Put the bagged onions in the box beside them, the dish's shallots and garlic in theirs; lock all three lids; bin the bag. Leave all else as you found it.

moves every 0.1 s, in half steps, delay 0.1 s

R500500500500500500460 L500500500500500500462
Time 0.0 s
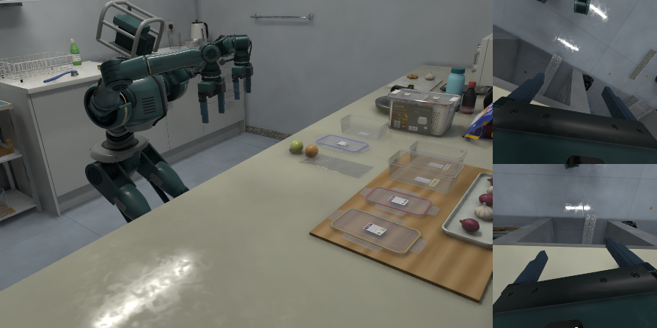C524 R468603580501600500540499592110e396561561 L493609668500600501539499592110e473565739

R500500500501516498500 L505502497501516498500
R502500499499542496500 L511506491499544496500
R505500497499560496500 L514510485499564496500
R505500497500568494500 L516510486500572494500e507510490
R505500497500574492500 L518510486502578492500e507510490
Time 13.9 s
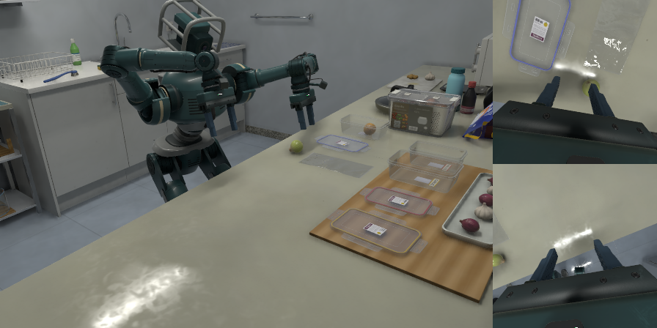C524 R479603537520595477424500435070e396552567 L551623599519597486441500419056e563580680

L439502473
L466502486
L489500495
hold
hold
L505522497500500500517
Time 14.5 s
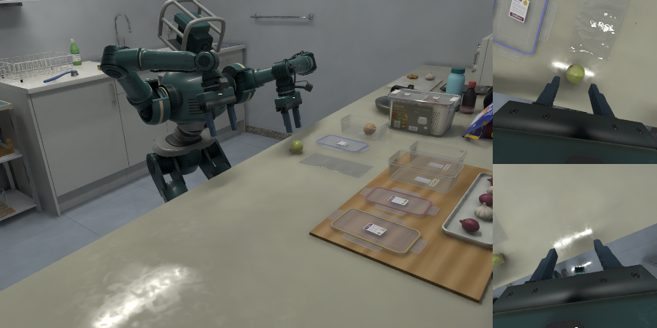C524 R480603537520595477424500435070e396552567 L540624594520597486442500419056e559577671

L510544494
L512554493
L513552491
L510552493
L510546493
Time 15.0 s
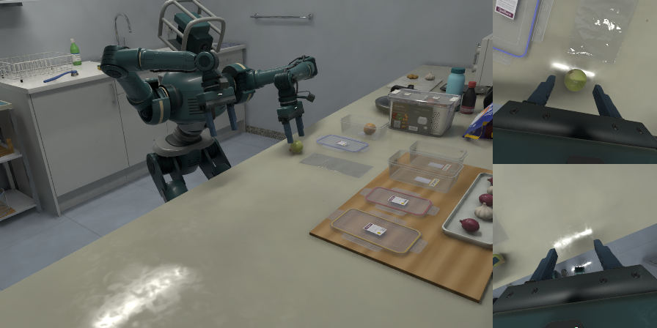C524 R479603537520595477424500435070e395552567 L543635593520597486442501419073e560583670

L507528496
hold
hold
hold
L500500500498500499496
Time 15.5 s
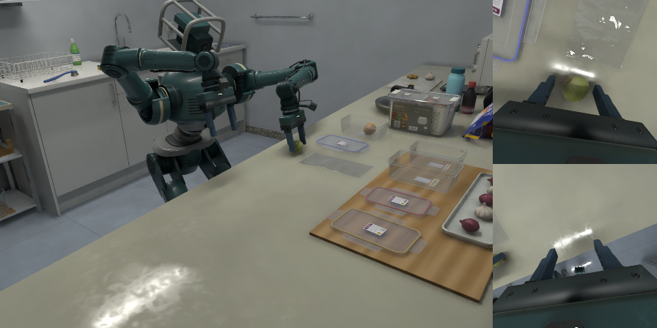C524 R479603537520595477424500435070e395552567 L544640592520597486442501419073e561585669

hold
L500500500500500500496
hold
L500500500500500500496
hold
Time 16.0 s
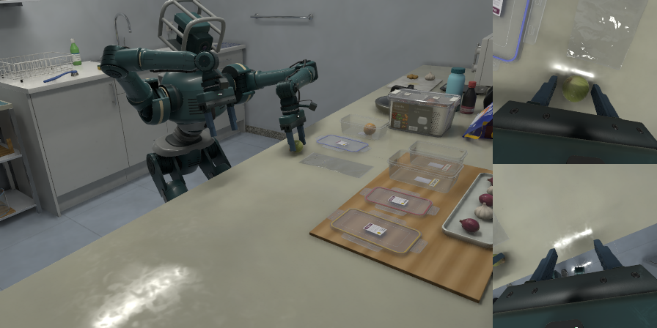C524 R479603537520595477424500435070e396552567 L544640592520597486442500419061e561585670

L500500500500500500496
hold
L500500500500500500496
hold
L500500500500500500496
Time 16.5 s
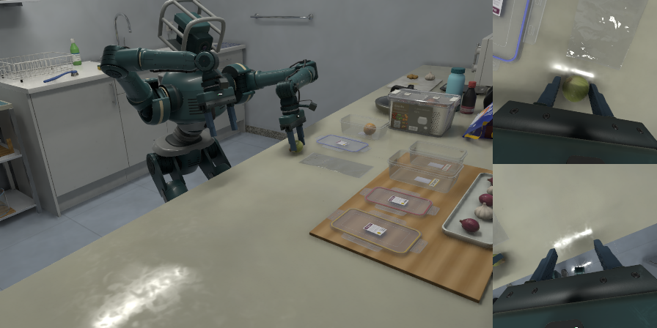C524 R479603537520595477424500435070e396552567 L544640592520597486442500419053e561585670

hold
L500500500500500500496
hold
L500500500500500500496
hold
L500484500500500500496e498486501
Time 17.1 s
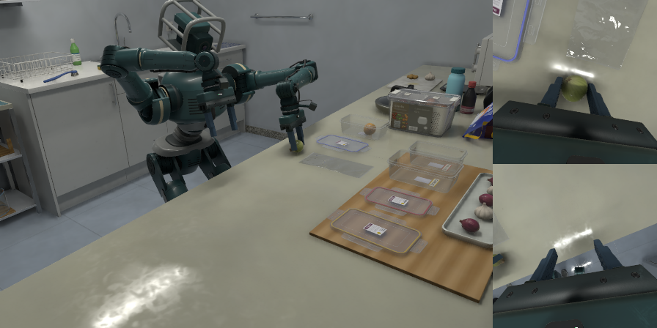C524 R479603537520595477424500435070e396552567 L544640592520597486442500419046e561585670

L500454500e495470505
L501428502
L507412506
L528420520502500501506
L554448538
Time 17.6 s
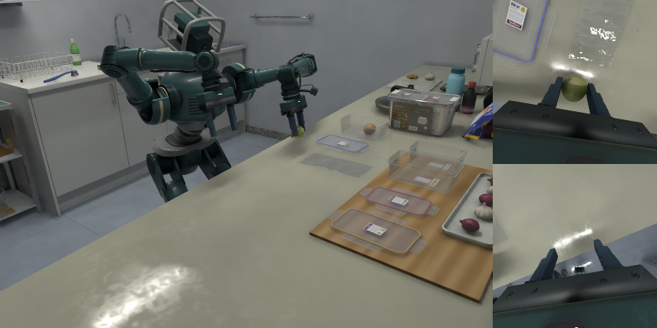C524 R479603537520595477424500435070e395552567 L546623594520597486442500419045e560577672

L573478552499502502500
L579494558e521510572
L581500558e516510569
L582500556502502501500e513514564
L583502559e510518559
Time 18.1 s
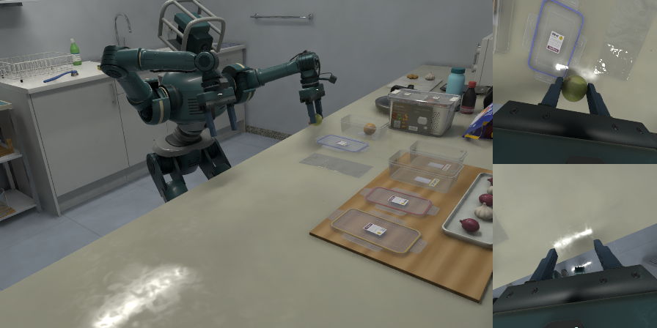C524 R479603537520595477424500435070e395552567 L565620607519597486441500419045e564579687

L581502558e507516556
L581502558e504514551
L582502556502502501500e503516549
L581502558e501514542
L581502558e500512537
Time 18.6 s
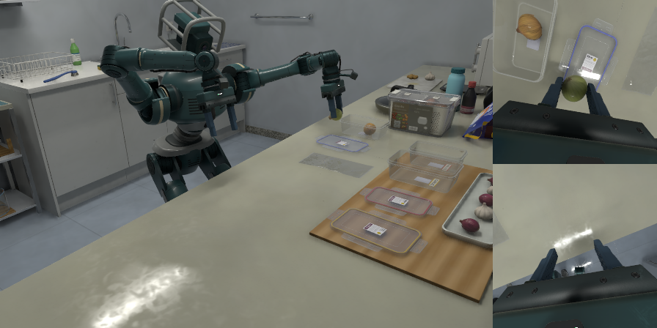C524 R480603537520595477424500435070e395552567 L589621624517598487440500420045e566584704

L582500556500502500500e500512531
L580500556e500510523
L573502552e499506518
L560500544500500500500e499502512
L541500530
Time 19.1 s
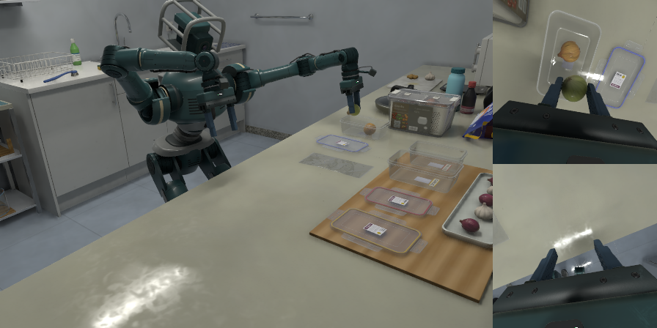C524 R480603537520595477424500435070e395552567 L609621639516598487439500421045e565586710

hold
L504500501
hold
hold
L498522499
L498546499
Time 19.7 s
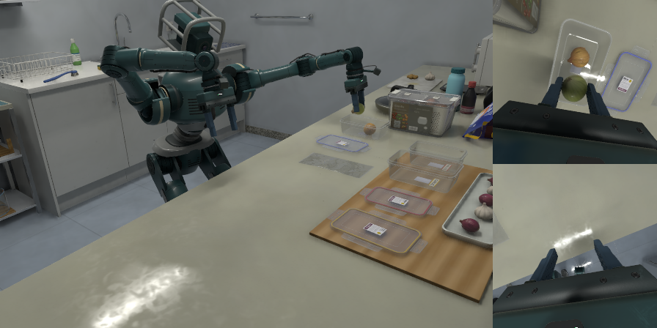C524 R479603537520595477424500435070e395552567 L612621640517598487439500421045e565587711

L499560502
L499560502
L500556500
L498548499
L499530502
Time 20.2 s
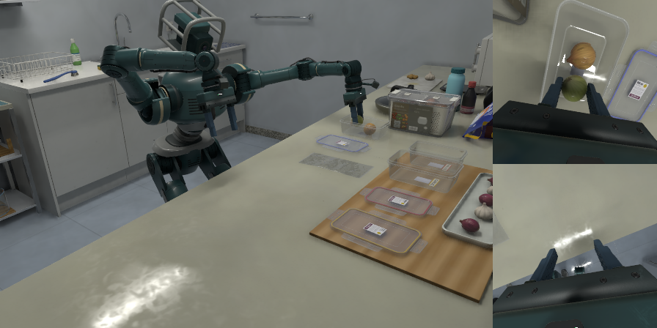C524 R480603537520595477424500435070e395552567 L611635641517598487439500421045e566592713

L499510502
hold
hold
hold
L500500500500500500510
hold
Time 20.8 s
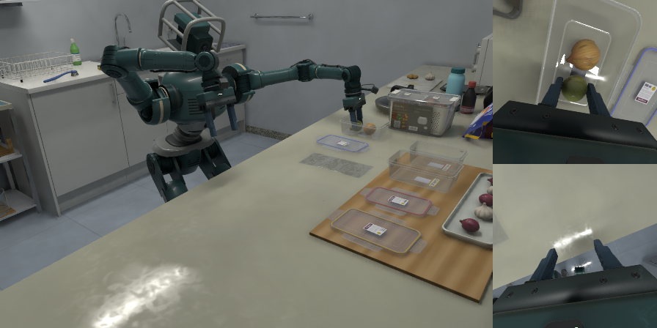C524 R479603537520595477424500435070e395552567 L611639641517598487439500421045e566593714

hold
hold
R506502502 L500494500
R528506510495498495500e513510491 L500468500
R558512522489494489500e526512489 L500438500
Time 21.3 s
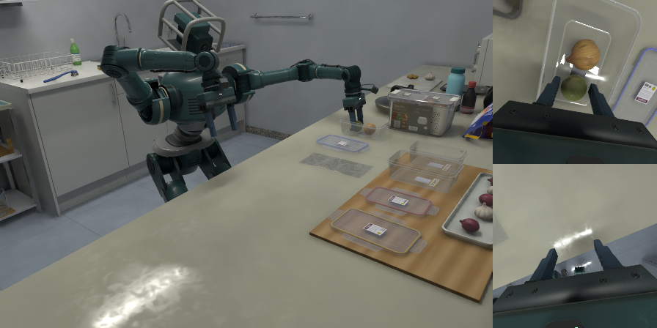C524 R480603537520595477424500435070e396552567 L611639641517598487439500421055e566593713

R579518530485492486500e540502497 L504422507495500495500
R592520534484492483500 L512420518491500489500
R597522538483492481500 L519446530485500481500
R599522538483492481500 L524474534480500474500
R599520538483492481500 L525488538477500471500
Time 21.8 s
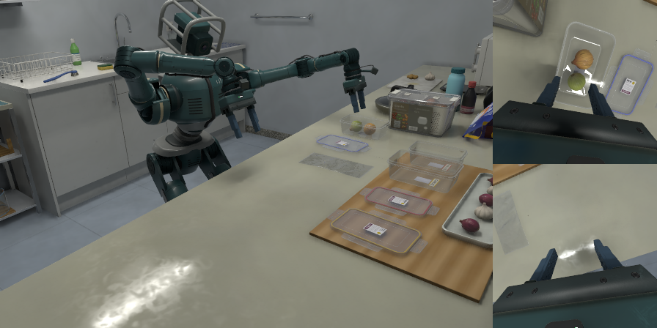C524 R503608546536587465428501430070e411552567 L614621645527594479439500421055e563591722

R597520538483492481500e572494524 L524486540477500471500
R596520537483492481500 L524486540477500471500
R596520537481492480500 L524486540477500471500
R597518538480492482500 L522486539479500471500
R594518537482492483500 L523486538478500473500
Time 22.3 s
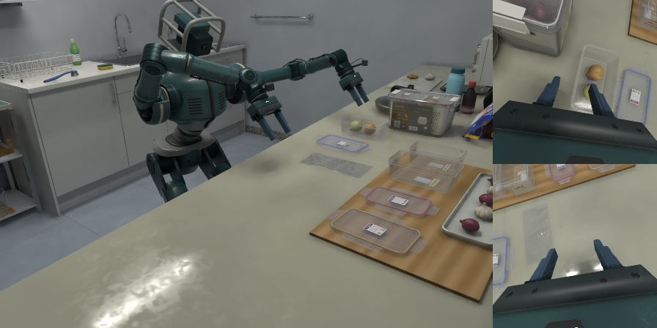C524 R527613555551574456433501425070e427552573 L620618655549579462438500421055e557597737

R581516531486492484500 L520486533482500476500
R562512524489494487500e549514526 L513490527485500481500
R534504512 L506494514
R512500503497498497500
L500498500500500500500
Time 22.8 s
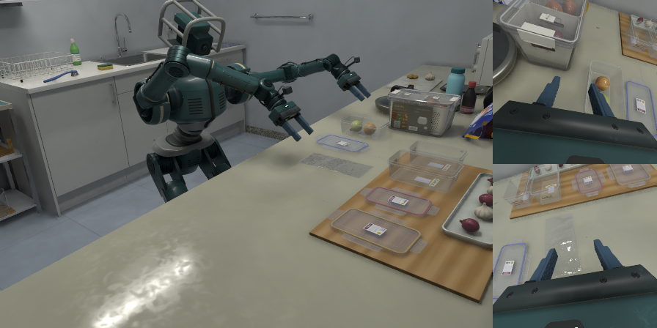C524 R546617563562562451438500422070e443556580 L624615663562562451438500421055e549602748

hold
hold
hold
B500498496
B502493484
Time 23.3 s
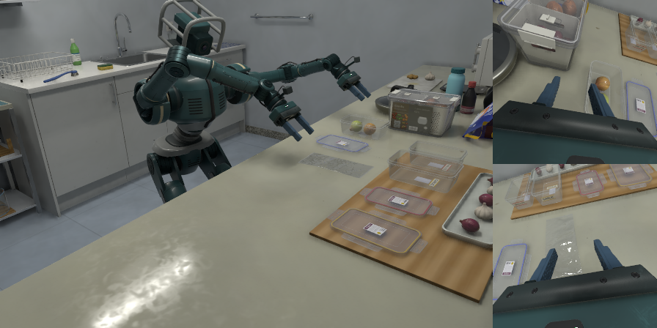C524 R546617563562561451438500421070e443556580 L624614662562562451438500422055e549602748

B504486467
B505479450
B505474439
B506471434
L500500500 B506471434
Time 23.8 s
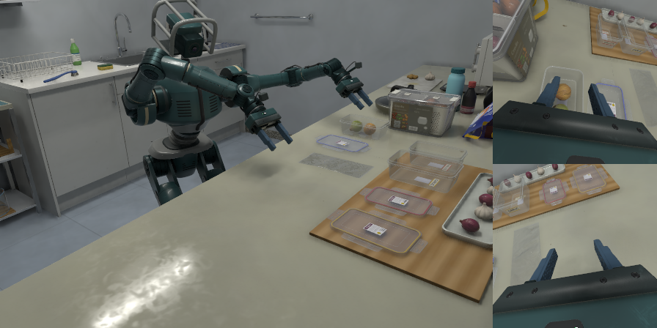C524 R520617539553561442426500432070e424556574 L613615625553562442426500433055e553602726

B506474439
B505479449
B503485463
B502492481
B504496496
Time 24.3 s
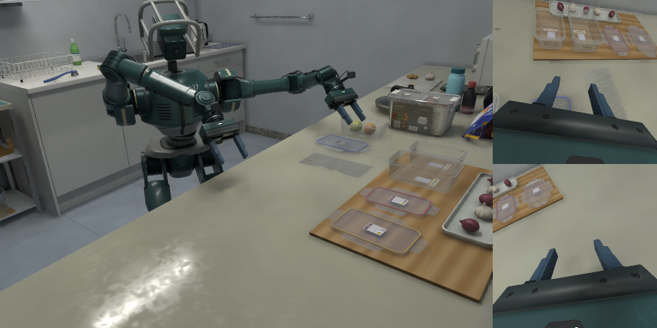C524 R485617517542561433415500447070e395556569 L593615583541562433415500448055e552602691

B512494503
B523487505
B535480506
B544475508
B551472509
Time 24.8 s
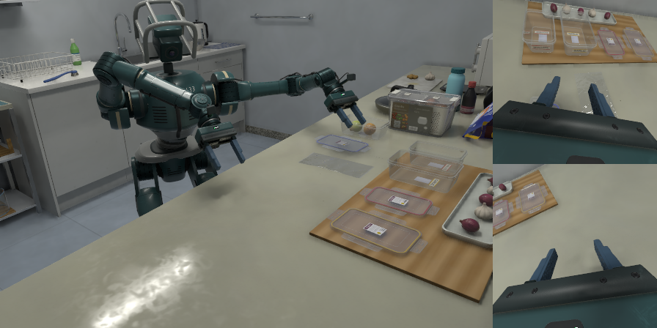C524 R485617505542561433416500446070e393556558 L592614573542562433415500447055e550602681

B554470510
B555469510
B552470509
B547474508
B539478507
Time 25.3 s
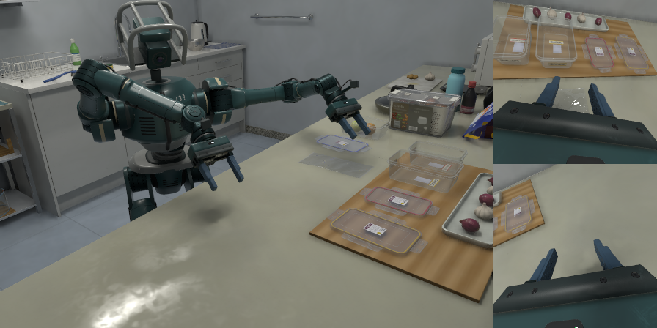C524 R484617472545562435418500443070e390556520 L588615544544562435418500443055e542602649

B530484505
B518490503
B507496503
B505499512
B511500529
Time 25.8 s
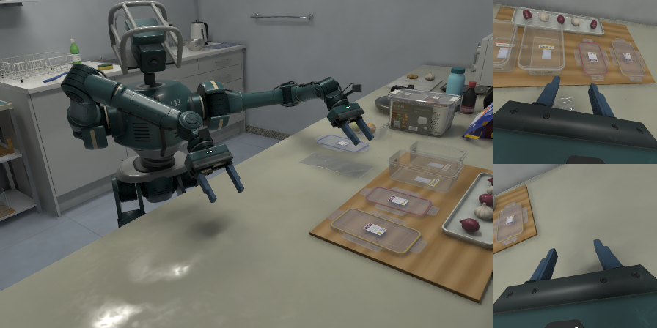C524 R485617463546561436419500442070e390556509 L588615537545562436419500442055e540602640

B520499546
B525498557
B526498559
B524498554
B519498543
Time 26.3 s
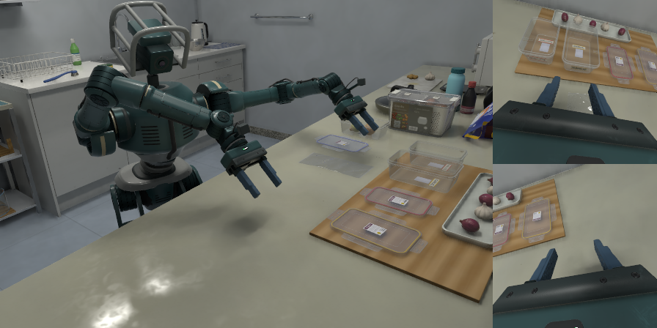C524 R512617469557561445431500428070e409556498 L600615560556562445430500428055e535602652

B511499526
hold
hold
hold
hold
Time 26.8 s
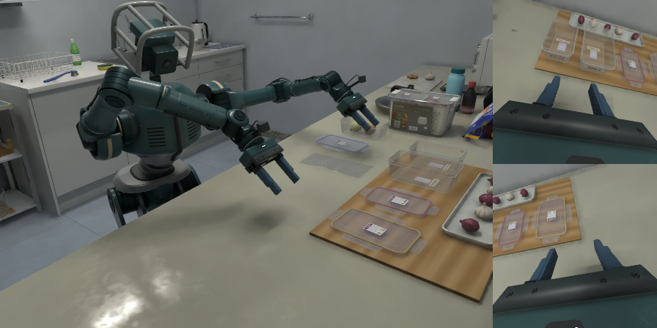C524 R522617472560561449435500424070e419556493 L604614568560562449435500424055e531602657

hold
R504502495500500500460 L510502503495494505460
R505506489500500500460 L519506505491488510460
R506508487500500500460 L524510505489486511460
R508508486500500500460 L526510505488484513460
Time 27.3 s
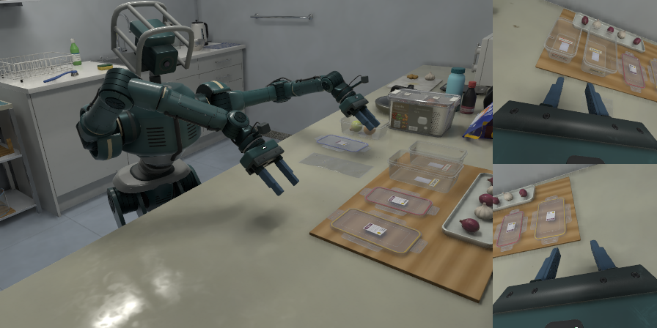C524 R522618470560562449435500424053e419557492 L606615569560562450440493420037e532602657

R508508486500500500460 L527508508487482515467
R509510484500500500460 L529510508486482515500
R509508482 L531510509486480515500
R509510482 L533512507485480517500
R509510482 L535512508483478518500
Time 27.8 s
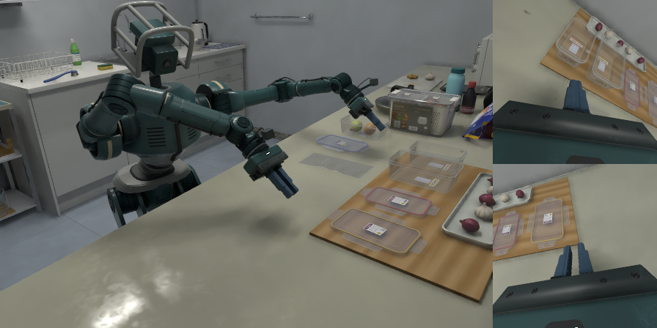C524 R525620466560561449435500424008e421560491 L614618571560564452456475413000e534601654

R509510482e505520489 L535512510483478518500
R510510480e506526485 L535510510483478518500
R510510478e506526487 L537512508483476518500
R510510480e507522491 L539512509483476518500
R512510480 L537512510483476518500
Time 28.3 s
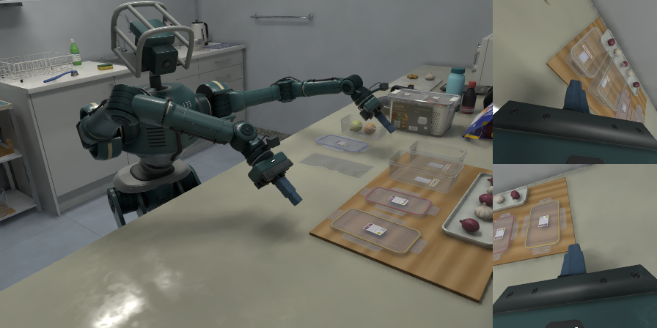C524 R527623460560561449435500424000e423566488 L624622573559566454481455412000e537600650

R512512480 L537514510480476519500
R510512480 L537514508480476519500
R510512480500502500500 L537512508483478518500
R510510478 L537512508483478518500
R512510480 L537512510483476518500
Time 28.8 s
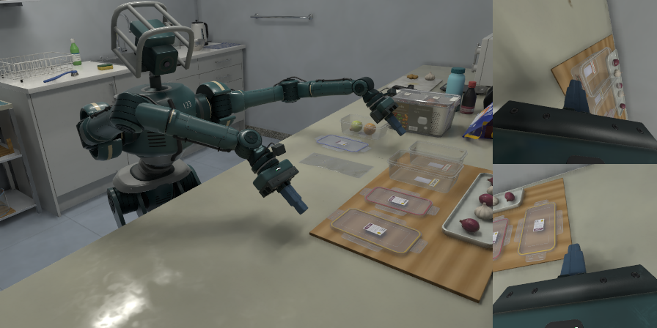C524 R530626455560562449435500424000e425571487 L634625576557568454509440421000e540598643

R512510480 L535512510483478518500
R509510482 L533510507483478518500
R509508482 L533512507485478517500
R509508484 L531510507485480517500
R509510484 L529510506486482515500
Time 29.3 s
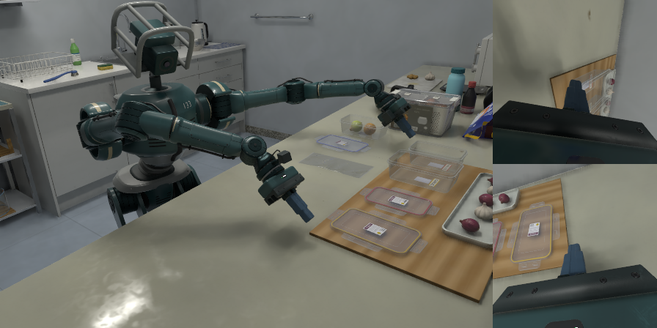C524 R533629449560562449435500424000e428577487 L644628579554571455537432437000e545597632

R509508484 L528510506486482513500
R508508486 L528510506488484513500
R506506487 L525508507488484513500
R505510489 L522510504491486510500
R507526498 L509526498494492507500
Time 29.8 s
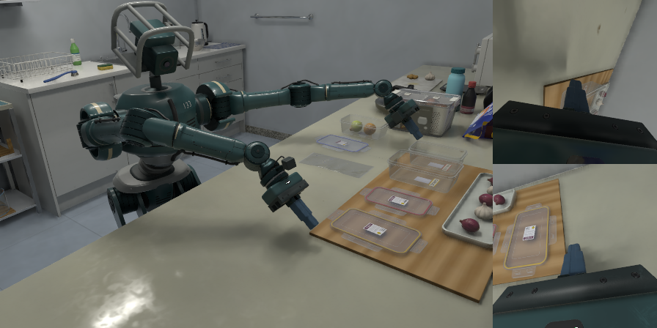C524 R535631446560562449435500424000e430580487 L650631580553572455553431451000e547597621

R509540505 L498542493
R508544508e509532498 L495544496
R506536508 L493536494
R505530505 L494528492
R506524508 L494524492e498502516
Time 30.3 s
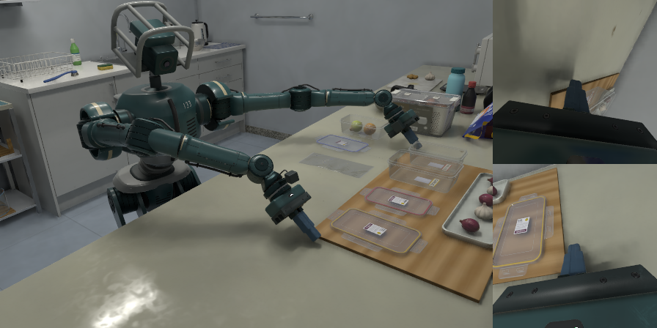C524 R537641447560561449435500424000e433588487 L650641578552572455555431453000e547601621

R509514511 L490514491
R512510516 L489506489
R515510519 L489504487
R517510521 L491502487
L492500485
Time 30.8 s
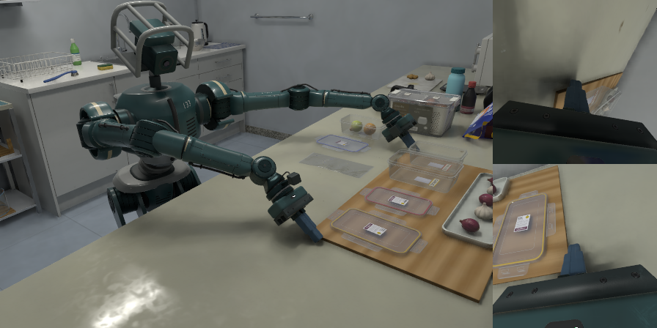C524 R539641449559561447434499425000e435589489 L647643577554572455555430453000e547601625

R509510513
hold
hold
hold
hold
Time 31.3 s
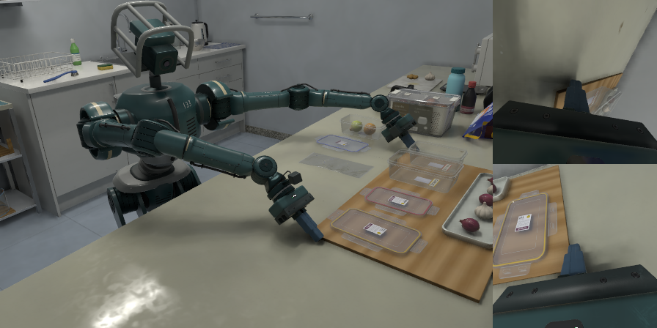C524 R539641449559561447434499425000e435589489 L647643577554572456555431453000e547601625

L492500483
hold
R507510510 L490500483
R501506504 L484500475
R493504494 L476500466499504504500
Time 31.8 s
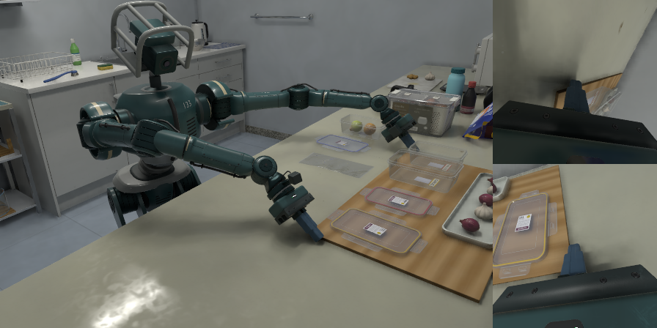C524 R539641449559561447434499425000e434588489 L647643577555572457555430454000e546601626

R482504483 L465500453500506506500
R473504472 L458500443500506506500
R463504463 L449500432500506506500
R455504454 L442500424502506507500
R450504449 L438500418502506507500
